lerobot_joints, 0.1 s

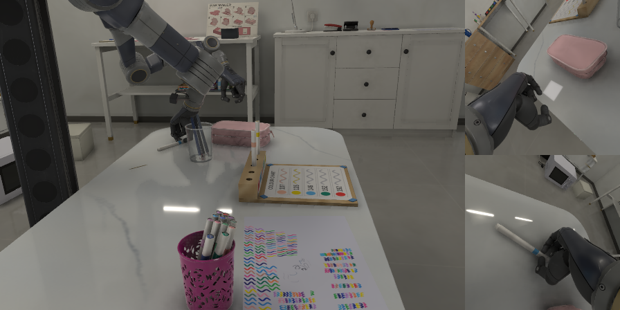R joints -25 51 -78 52 77 -58 -60, 275 219 -2, 9 -11 -99, -61 78 -14, 1, tips 18 35 106, 19 57 107, 6 44 66, -10 40 58, -21 40 53. L joints 69 41 -57 74 68 -82 -63, 484 353 97, -1 -2 -100, -65 76 -1, 14, tips 17 -27 106, 17 -67 108, 7 -44 74, -10 -40 66, -21 -39 60. Torso joints 379. Base. Camera 157 -1106 404, 20 92 -33, 97 -22 -3
{"right_j1.pos": -25.4, "right_j2.pos": 50.6, "right_j3.pos": -78.0, "right_j4.pos": 52.5, "right_j5.pos": 76.9, "right_j6.pos": -57.7, "right_j7.pos": -59.6, "right_grip.pos": 1, "right_thumb_x.pos": 17.8, "right_thumb_y.pos": 34.6, "right_thumb_z.pos": 106.1, "right_index_x.pos": 18.6, "right_index_y.pos": 56.8, "right_index_z.pos": 107.3, "right_middle_x.pos": 6.4, "right_middle_y.pos": 43.5, "right_middle_z.pos": 65.9, "right_ring_x.pos": -9.5, "right_ring_y.pos": 40.3, "right_ring_z.pos": 58.4, "right_little_x.pos": -21.3, "right_little_y.pos": 40.4, "right_little_z.pos": 53.1, "left_j1.pos": 68.7, "left_j2.pos": 41.1, "left_j3.pos": -57.4, "left_j4.pos": 74.5, "left_j5.pos": 67.7, "left_j6.pos": -81.5, "left_j7.pos": -63.3, "left_grip.pos": 15, "left_thumb_x.pos": 17.4, "left_thumb_y.pos": -26.6, "left_thumb_z.pos": 106.3, "left_index_x.pos": 17.3, "left_index_y.pos": -67.4, "left_index_z.pos": 107.7, "left_middle_x.pos": 6.6, "left_middle_y.pos": -43.9, "left_middle_z.pos": 74.4, "left_ring_x.pos": -9.8, "left_ring_y.pos": -39.9, "left_ring_z.pos": 65.9, "left_little_x.pos": -21.4, "left_little_y.pos": -38.7, "left_little_z.pos": 59.6, "t1.pos": 378.7, "forward.pos": 0.0, "left.pos": 0.0, "turn_left.pos": 0.0}

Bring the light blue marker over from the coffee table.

{"right_j1.pos": -24.4, "right_j2.pos": 51.5, "right_j3.pos": -78.1, "right_j4.pos": 55.2, "right_j5.pos": 76.2, "right_j6.pos": -59.3, "right_j7.pos": -57.5, "right_grip.pos": 1, "right_thumb_x.pos": 18.1, "right_thumb_y.pos": 41.1, "right_thumb_z.pos": 102.8, "right_index_x.pos": 19.6, "right_index_y.pos": 50.8, "right_index_z.pos": 104.9, "right_middle_x.pos": 6.4, "right_middle_y.pos": 43.5, "right_middle_z.pos": 64.4, "right_ring_x.pos": -9.6, "right_ring_y.pos": 41.1, "right_ring_z.pos": 56.7, "right_little_x.pos": -21.1, "right_little_y.pos": 40.9, "right_little_z.pos": 52.2, "left_j1.pos": 64.9, "left_j2.pos": 40.8, "left_j3.pos": -55.6, "left_j4.pos": 74.0, "left_j5.pos": 68.9, "left_j6.pos": -81.0, "left_j7.pos": -55.6, "left_grip.pos": 15, "left_thumb_x.pos": 17.5, "left_thumb_y.pos": -25.8, "left_thumb_z.pos": 106.4, "left_index_x.pos": 17.3, "left_index_y.pos": -68.0, "left_index_z.pos": 107.7, "left_middle_x.pos": 6.6, "left_middle_y.pos": -44.0, "left_middle_z.pos": 74.5, "left_ring_x.pos": -9.9, "left_ring_y.pos": -39.9, "left_ring_z.pos": 66.1, "left_little_x.pos": -21.0, "left_little_y.pos": -38.9, "left_little_z.pos": 59.7, "t1.pos": 378.7, "forward.pos": 0.0, "left.pos": 0.0, "turn_left.pos": 0.0}
